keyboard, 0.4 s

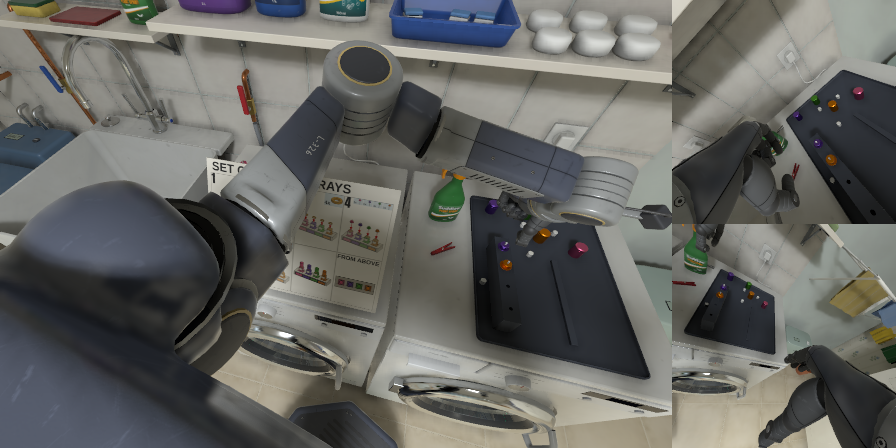R 461 420 -49, 0 100 0, 63 0 78, 96, tips 15 -12 123, 21 106 124, 4 106 125, -13 107 122, -28 104 102. L 353 456 346, 0 100 0, -33 0 -94, 19, tips 17 -23 106, 17 -71 108, 6 -43 74, -10 -40 66, -21 -39 59. Base. Head 39 52. Camera 675, 0 79 62, 100 0 0

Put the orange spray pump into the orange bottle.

R> d1 L> d28 f54 w6 e4
